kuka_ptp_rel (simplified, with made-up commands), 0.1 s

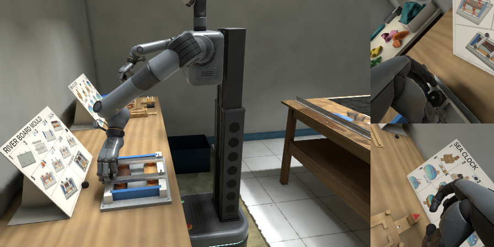R joints -34 88 24 118 101 -46 -22, 459 -421 214, 0 1 -100, 83 55 1, 11, tips 17 27 108, 26 65 109, 6 44 75, -13 40 66. L joints 64 88 -96 94 -125 63 -65, 482 500 82, 1 0 -100, -23 -97 0, 42, tips 17 -17 124, 26 -76 125, 6 -76 124, -13 -41 62. Torso joints 723. Base. Camera 318 1348 590, -13 -92 -36, -99 14 -2

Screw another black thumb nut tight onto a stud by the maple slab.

R: GRIP(11.2)
L: GRIP(40.3)
L: SET_thumb({thumb_x 0.1, thumb_y -1.2, thumb_z 0.0})
L: SET_ring({ring_x 0.0, ring_y 0.2, ring_z 1.2})
